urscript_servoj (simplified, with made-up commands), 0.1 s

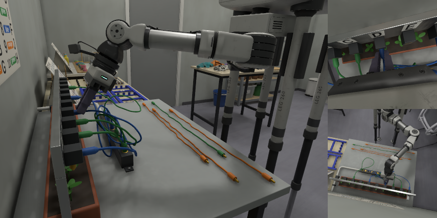R joints -55 98 86 88 -80 -68 -36, 909 104 176, 52 0 -85, 0 -100 0, 13. Torso joints 603. Base. Camera 950 687 370, -42 -84 -33, -90 44 3
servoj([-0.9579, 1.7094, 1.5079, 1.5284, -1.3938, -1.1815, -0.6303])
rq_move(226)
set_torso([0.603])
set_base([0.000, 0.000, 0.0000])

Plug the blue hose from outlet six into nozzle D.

servoj([-0.9795, 1.7052, 1.5028, 1.5660, -1.3652, -1.1630, -0.6543])
rq_move(203)
set_base([0.001, 0.000, -0.0003])
